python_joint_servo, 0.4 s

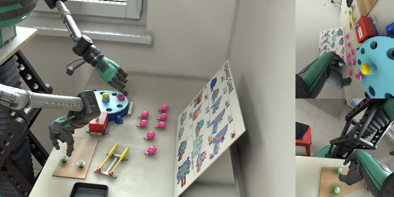R joints 48 53 -88 99 -84 74 67, 252 -183 835, 1 1 -100, -89 46 0, 20, tips 15 22 125, 15 71 126, 6 44 74, -10 40 66, -21 39 60. L joints -5 53 -47 120 -26 -36 18, 368 163 872, 60 30 -74, -53 85 -9, 29, tips 15 -16 124, 15 -77 125, 6 -44 73, -10 -40 65, -21 -39 59. Torso joints 398. Base. Camera 597 -1025 1549, -9 86 -51, 99 14 5
right.servo_j([0.841, 0.926, -1.536, 1.735, -1.474, 1.289, 1.166])
right.gripper.move(0.020)
right.move_thumb(0.015, 0.022, 0.125)
right.move_index(0.015, 0.071, 0.126)
right.move_middle(0.006, 0.044, 0.074)
right.move_ring(-0.010, 0.040, 0.066)
right.move_little(-0.021, 0.039, 0.060)
left.servo_j([-0.094, 0.931, -0.820, 2.100, -0.456, -0.637, 0.314])
left.gripper.move(0.029)
left.move_thumb(0.015, -0.016, 0.124)
left.move_index(0.015, -0.077, 0.125)
left.move_middle(0.006, -0.044, 0.073)
left.move_ring(-0.010, -0.040, 0.065)
left.move_little(-0.021, -0.039, 0.059)
torso.move(0.398)
base.move(0.000, 0.000, 0.000)

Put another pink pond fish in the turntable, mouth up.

right.servo_j([0.840, 0.926, -1.536, 1.734, -1.473, 1.289, 1.165])
left.servo_j([0.441, 0.978, -1.064, 1.919, 0.626, -0.597, -0.086])
left.move_middle(0.006, -0.044, 0.074)
left.move_ring(-0.010, -0.040, 0.066)
left.move_little(-0.021, -0.039, 0.060)
